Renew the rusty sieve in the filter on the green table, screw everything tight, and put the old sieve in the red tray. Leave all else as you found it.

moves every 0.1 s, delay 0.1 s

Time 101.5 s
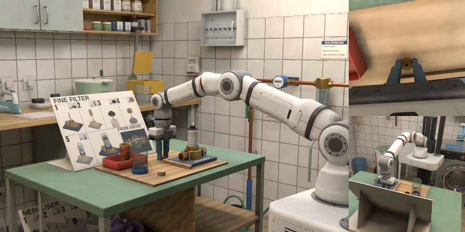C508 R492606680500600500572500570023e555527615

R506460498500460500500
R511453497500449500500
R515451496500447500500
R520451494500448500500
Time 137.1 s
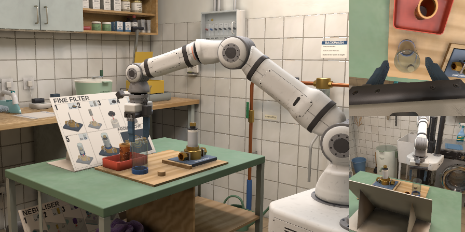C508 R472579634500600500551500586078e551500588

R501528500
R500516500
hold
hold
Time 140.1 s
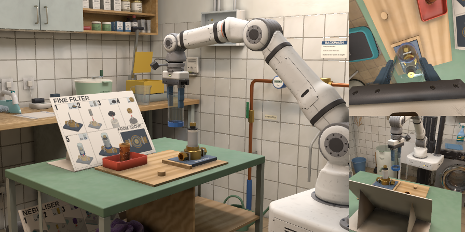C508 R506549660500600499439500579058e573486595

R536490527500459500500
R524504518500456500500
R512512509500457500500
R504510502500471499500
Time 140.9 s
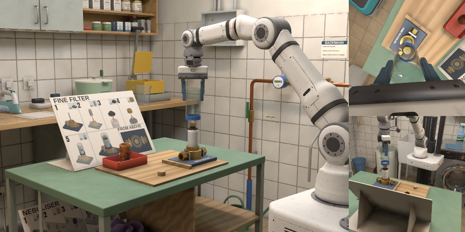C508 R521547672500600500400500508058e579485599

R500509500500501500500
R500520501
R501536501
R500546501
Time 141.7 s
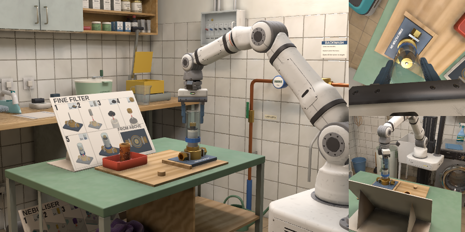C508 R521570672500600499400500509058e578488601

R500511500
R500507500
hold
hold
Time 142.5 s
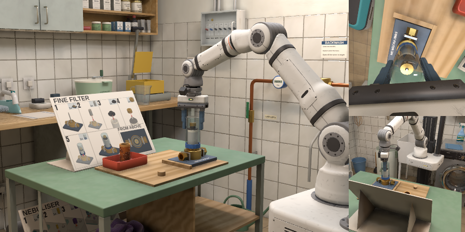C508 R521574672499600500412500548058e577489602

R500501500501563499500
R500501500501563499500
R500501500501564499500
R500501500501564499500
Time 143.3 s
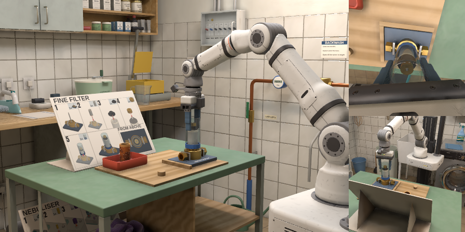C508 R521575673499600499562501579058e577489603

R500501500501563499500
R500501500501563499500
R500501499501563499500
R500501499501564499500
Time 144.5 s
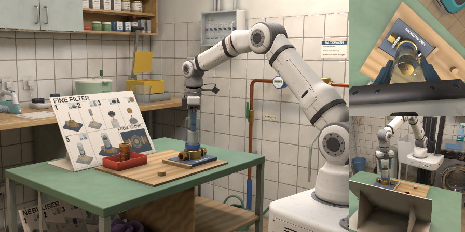C508 R521575672499600500491500400058e577489602

hold
hold
R500501500500500499510
hold
hold
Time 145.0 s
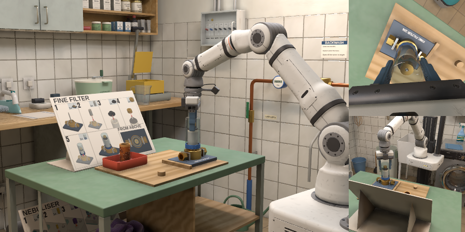C508 R521575672499600500485499401058e577489602

hold
R500499499501497500500
R500499499500476500500
R500499500500454500500
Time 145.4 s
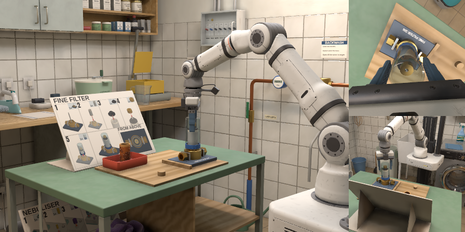C508 R521575672500600500488500401068e577489602

R500500501500440499500
R500499500500438500500
R500499499499437500500
R500500500499437500500
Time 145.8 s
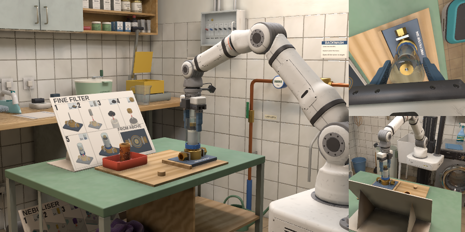C508 R521575672500600500564500423068e577489602

R500500500500437499500
R500500500500437499500
R500499500500437500500
R501500500499438500500
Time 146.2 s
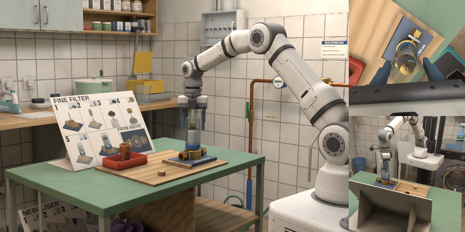C508 R521575672500600500600500500068e577489602

R501499500499438500500
R500499500499437499500
R500500500500437499500
R500500500500437500500
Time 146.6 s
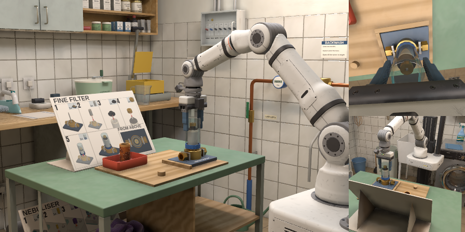C508 R521575673500600500565500576068e577489602

R500500499500438500500
R500499500500438500500
R500500500499437499500
R500499500499437499500
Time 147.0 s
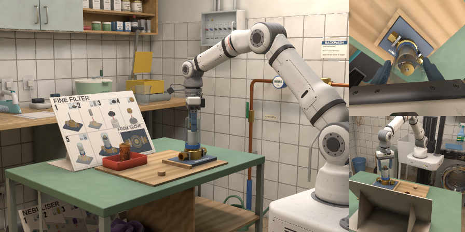C508 R521575672500600500484500599068e577489602

R500500500500437500500
R500500499500437500500
R500500500500437500500
R500499500499442500460
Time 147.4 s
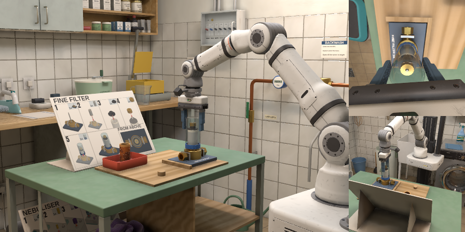C508 R521575672500600500414500551068e577489602

R500500500499462500460
R501499500500484500460
R500500500500497500460
R500500500500500500460
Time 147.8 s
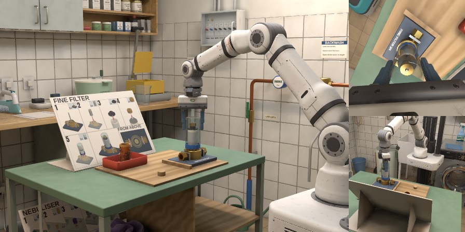C508 R521575672500600500400500508058e577489602

R500500500500500500490
R500500500500504500490
R500500500500524500490
R500500500500547500500
R500500500501560500500
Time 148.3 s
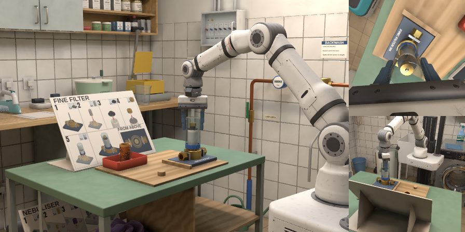C508 R521575672500600500402500520058e577489602

R500500500501562500500
R500500500501563500500
R500500500501563500500
R500500500501563500500
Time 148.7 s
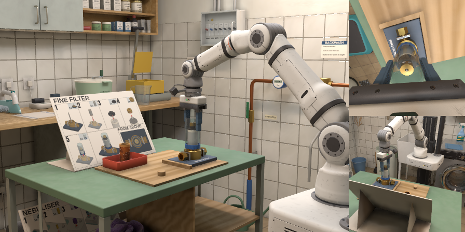C508 R521575672500600499450501586058e577489603

R500500500501563500500
R500500500501563500500
R500500500501562499500
R500500500501562499500
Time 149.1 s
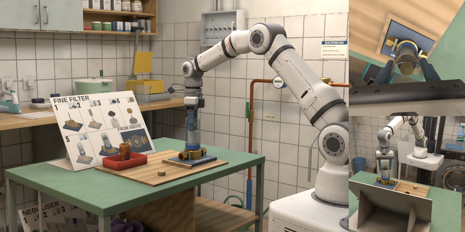C508 R521575672499600499534501594058e577489603

R500500500501563499500
R500500500501563499500
R500500499501563499500
R500500499501563499500
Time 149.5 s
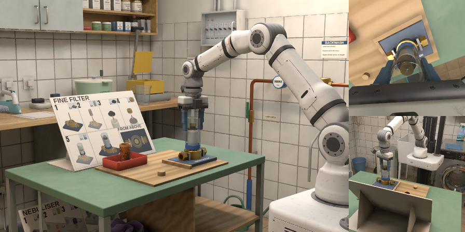C508 R521575673499600499594501535058e577489603

R500500499501563499500
R500500499501562499500
R500500499501562499500
R500500499501563499500
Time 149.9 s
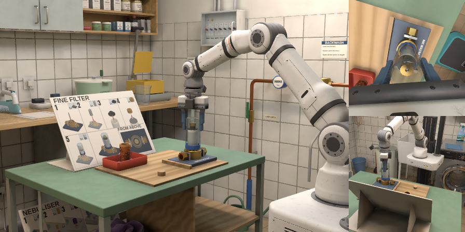C508 R521575673499600500587501451058e577489602

R500500499500563499500
R500500499500563499500
R500500499500559499500
R500500499500539499500
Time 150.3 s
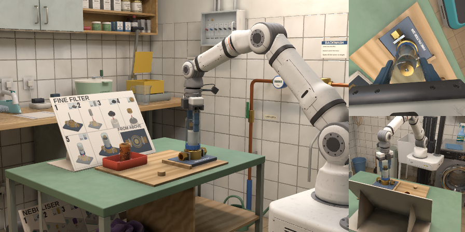C508 R521576673499600500519500402058e577489602

R500500500500516499500
hold
hold
R500500500500500499510
hold
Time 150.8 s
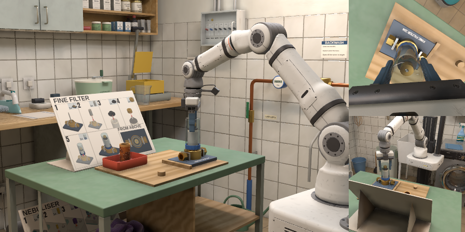C508 R521576673499600500484500401058e577489602

hold
hold
R500499500500496499500
R500499500500476500500
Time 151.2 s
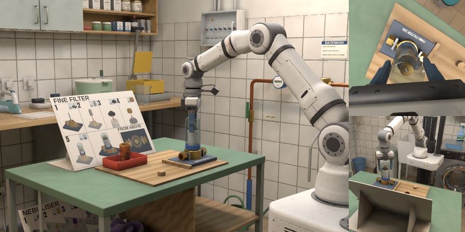C508 R521576673500600500485500401068e577489602

R500500500500453500500
R501500500499440500500
R500499500499438499500
R500500500500438500500
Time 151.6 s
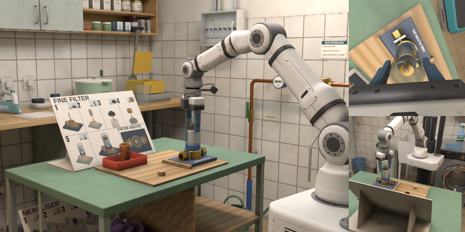C508 R521576673500600500546500411068e577489602

R500500499500437500500
R501500499500437500500
R500499500499437499500
R500500500499437499500
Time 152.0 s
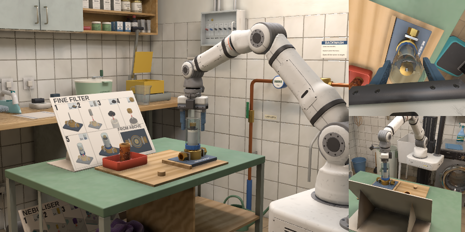C508 R521576672500600500598500478068e577489602

R500500500499437500500
R500500500500438500500
R500499500500438500500
R500499500500437500500
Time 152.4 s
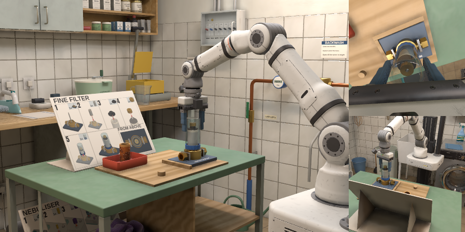C508 R521576673500600500580500560068e577489603

R500500500499437500500
R501500500500437499500
R500500500500438499500
R500499499500438500500
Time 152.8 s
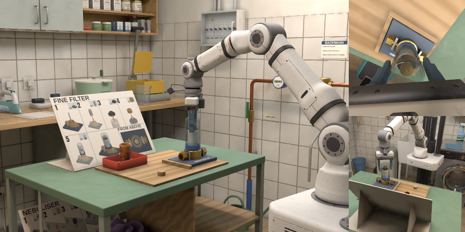C508 R521576673500600500505500600068e577489603

R500500500499437500500
R500500500499437500500
R500500500500437500500
R500499500500437500500
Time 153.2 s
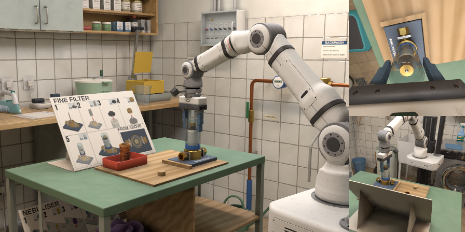C508 R521576673500600499427500569068e577489603

R501499500500441500460
R500500500500462500460
R500500500500484500460
R500499499500497500460
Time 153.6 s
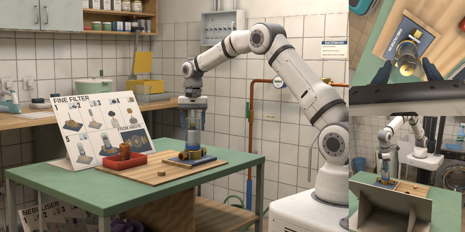C508 R521576673500600500400500509061e577489602

R500499500500500500460
R500499500500501500490
R500499500500505500490
R500500500500524500490
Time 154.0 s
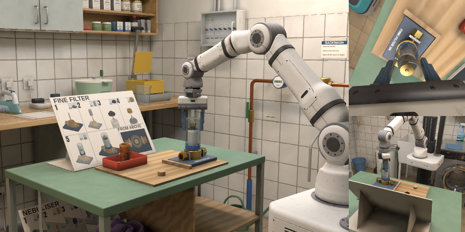C508 R521576673500600500400500509058e577489602

R500500500500546500500
R500500500501560500500
R500500500501563500500
R500500500501563500500
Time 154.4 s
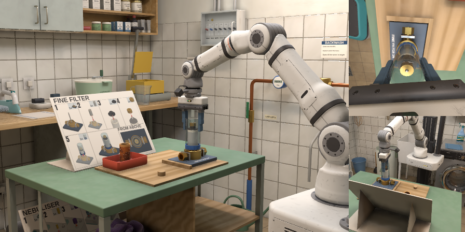C508 R521576672500600500425500566058e577489603

R500500500501562500500
R500500500501562500500
R500500500501563500500
R500500500501563500500
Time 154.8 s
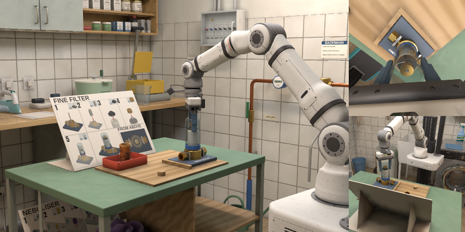C508 R521576672500600499501501600058e577489603

R500500500501563500500
R500500500501563499500
R500500500501563499500
R500500500501563499500
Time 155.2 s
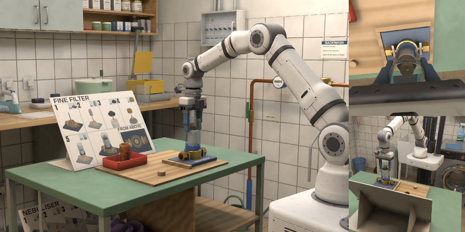C508 R521576672499600499578501563058e577489603

R500500500501562499500
R500500500501562499500
R500500500501563499500
R500500500501563499500
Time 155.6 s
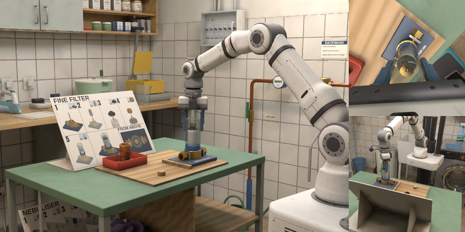C508 R521576673499600499598501482058e577489603

R500500500501563499500
R500500500501563499500
R500500500501563499500
R500500500500563499500
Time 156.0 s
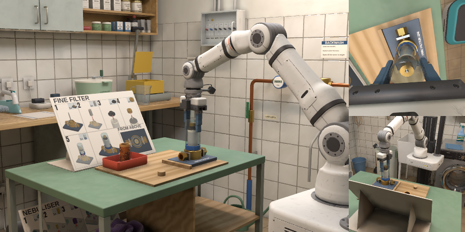C508 R521576673499600500549500413058e577489603

R500500500500559499500
R500500499500538499500
R500499499500516499500
hold
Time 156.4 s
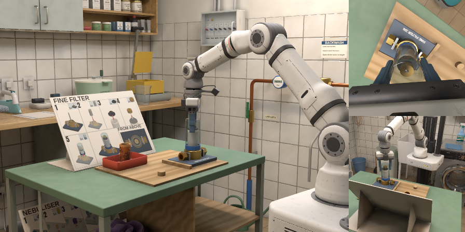C508 R521576673499600500485500401058e577489602

hold
R500499500500500499510
hold
hold
hold
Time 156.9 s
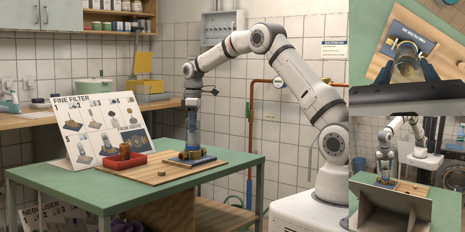C508 R521576673499600500484500401061e577489602

R500500499500496499500
R500500500500475499500
R500500500500453500500
R501500500499440500500
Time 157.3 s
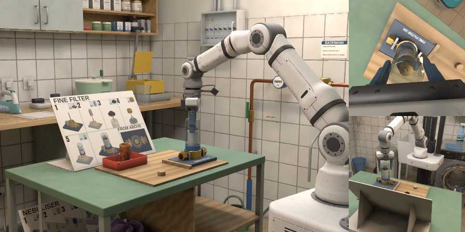C508 R521576672500600500496500400068e576489602

R501500500499438500500
R500500500499438499500
R500500500500437500500
R500499500500437500500
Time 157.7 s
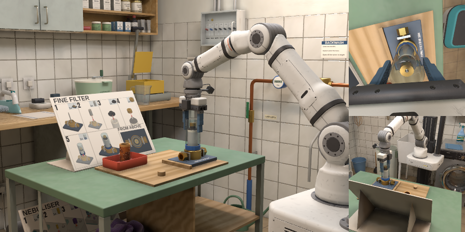C508 R521576672500600500572500430068e577489603

R501499500500437500500
R500500500499438499500
R500500500499437499500
R500500500499437500500
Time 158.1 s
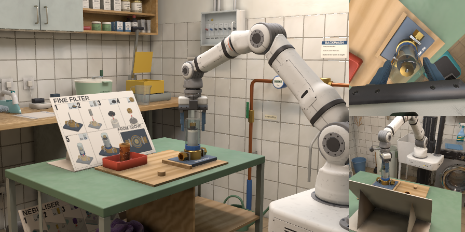C508 R521576672500600500599500510068e577489603

R500499500500437500500
R500500500500438500500
R500500499500438500500
R501500499499437500500
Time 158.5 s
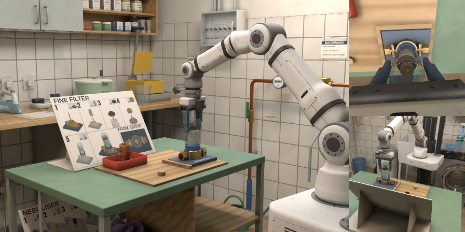C508 R521576673500600500556500583068e577489603

R501499500499437499500
R500499500500437499500
R499500500500437500500
R500500500500437500500
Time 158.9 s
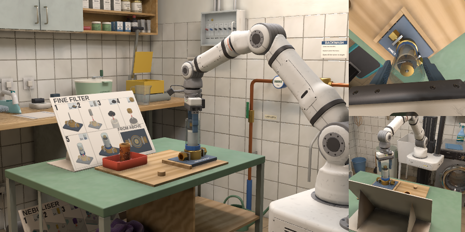C508 R521576672500600500473500596068e577489603

R501500500499438500500
R500500500499438500500
R500499500500441500492
R500499500500461500500
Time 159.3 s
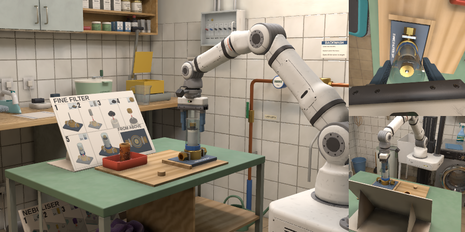C508 R521576672500600499409500542068e577489603

R500500499500484500500
R500500500
R500500500500500500492
hold
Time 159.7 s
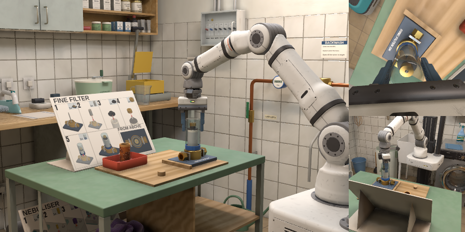C508 R521576672500600500400500508060e577489603

hold
hold
R500499500500504500492
R500500500500524500500
R500500500501547500500
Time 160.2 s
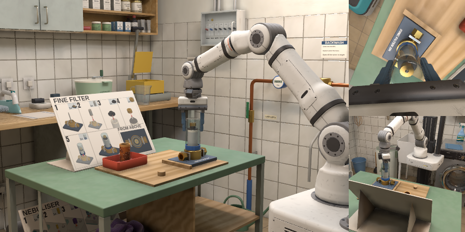C508 R521576672500600500401500513058e577489603

R500500500501560500500
R500500500501562500500
R500500500501562500500
R500500500501563500500
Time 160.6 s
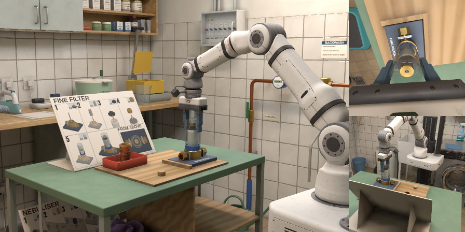C508 R521576672500600499441500580057e577489603

R500500500501563500500
R500500500501563500500
R500500500501563500500
R500500500501563500500
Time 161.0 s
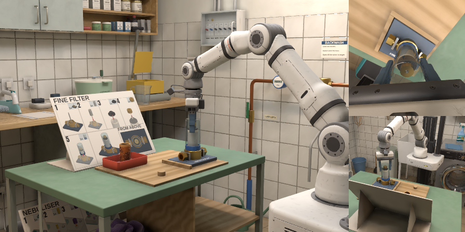C508 R521576672500600499523501597057e577490603

R500500500501563499500
R500500500501563499500
R500500500501562499500
R500500499501562499500
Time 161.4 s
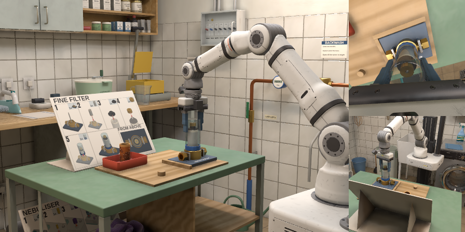C508 R521576673499600499589501545057e577490603

R500500499501563499500
R500500499501563499500
R500500499501563499500
R500500499501563499500
